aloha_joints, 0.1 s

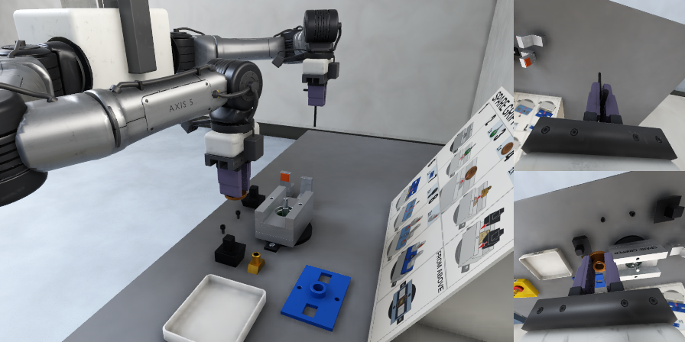R joints 86 48 -85 121 89 -94 76, 435 -188 118, -1 -1 -100, 4 100 -1, 19. L joints 88 46 -76 114 94 -102 68, 471 200 186, 0 0 -100, 0 100 0, 5. Torso joints 279. Base. Camera 701 -684 390, -38 83 -40, 91 40 -2
[1.540, 0.803, -1.320, 1.984, 1.641, -1.787, 1.189, 0.05, 1.507, 0.830, -1.482, 2.119, 1.561, -1.636, 1.325, 0.20, 0.279, 0.000, 0.000, 0.000]

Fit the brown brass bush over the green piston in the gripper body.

[1.539, 0.803, -1.320, 1.984, 1.641, -1.787, 1.189, 0.00, 1.507, 0.698, -1.482, 1.976, 1.545, -1.638, 1.313, 0.00, 0.279, 0.000, 0.000, 0.000]
